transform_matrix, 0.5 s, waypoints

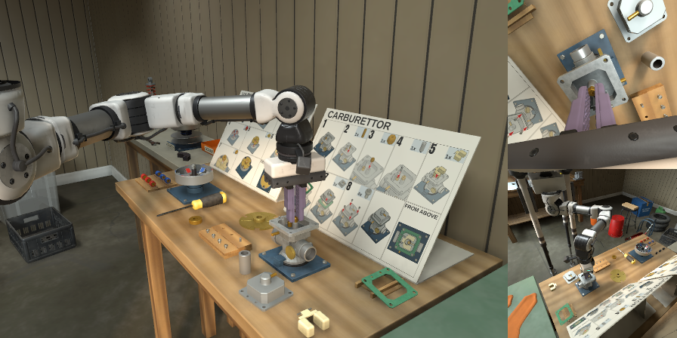R 742 0 111, 1 1 -100, -99 14 -1, 9. Base. Camera 341 -644 462, 41 85 -32, 90 -44 -3
matrix: -0.136 -0.991 0.013 0.742 -0.991 0.136 0.006 0.000 -0.007 -0.013 -1.000 0.111; gripper: 0.009
base: 0.000 0.000 0.000

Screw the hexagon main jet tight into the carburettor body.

matrix: -0.939 -0.345 0.010 0.741 -0.345 0.939 0.003 -0.001 -0.010 -0.001 -1.000 0.112; gripper: 0.000
